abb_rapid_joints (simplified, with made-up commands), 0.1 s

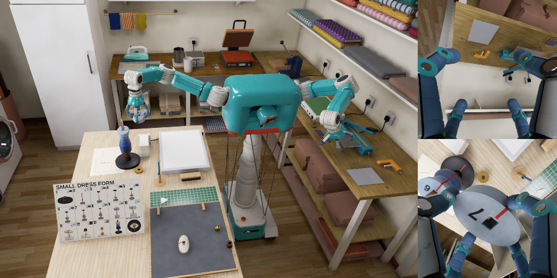R joints 89 133 -80 83 105 -106 -26, 159 -714 382, 0 0 -100, 100 -6 0, 85, tips 0 -51 123, 38 0 123, 0 47 123, -30 0 121. L joints 121 40 -110 74 -66 114 -71, 472 260 376, -23 59 -77, -48 -76 -44, 84, tips 0 48 123, 49 0 123, 0 -49 123, -49 0 123. Torso joints 458. Base. Camera 1553 -608 1257, -79 16 -60, 17 99 4
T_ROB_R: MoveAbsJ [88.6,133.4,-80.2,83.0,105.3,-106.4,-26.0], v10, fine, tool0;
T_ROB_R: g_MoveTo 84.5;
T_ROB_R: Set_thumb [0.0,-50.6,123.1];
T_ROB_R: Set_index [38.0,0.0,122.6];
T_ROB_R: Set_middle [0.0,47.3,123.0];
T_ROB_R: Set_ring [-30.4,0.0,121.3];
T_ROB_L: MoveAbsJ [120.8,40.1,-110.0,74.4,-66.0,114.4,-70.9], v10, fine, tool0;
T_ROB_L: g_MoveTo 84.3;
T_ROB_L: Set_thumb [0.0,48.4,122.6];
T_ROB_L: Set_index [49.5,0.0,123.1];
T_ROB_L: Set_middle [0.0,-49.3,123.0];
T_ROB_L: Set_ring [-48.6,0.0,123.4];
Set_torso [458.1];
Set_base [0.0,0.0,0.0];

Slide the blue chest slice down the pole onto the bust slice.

T_ROB_R: MoveAbsJ [88.5,133.1,-80.1,82.9,105.3,-106.5,-25.9], v300, fine, tool0;
T_ROB_R: g_MoveTo 69.4;
T_ROB_R: Set_thumb [0.0,-42.6,123.0];
T_ROB_R: Set_index [36.0,-2.0,122.6];
T_ROB_R: Set_middle [-3.0,34.4,122.0];
T_ROB_R: Set_ring [-32.6,0.0,122.3];
T_ROB_L: MoveAbsJ [120.6,39.8,-110.1,73.7,-66.2,114.5,-71.3], v300, fine, tool0;
T_ROB_L: g_MoveTo 84.5;
T_ROB_L: Set_index [49.6,0.0,123.0];
T_ROB_L: Set_middle [0.0,-49.6,123.0];
T_ROB_L: Set_ring [-48.7,0.0,123.2];
Set_base [-39.6,0.0,0.0];
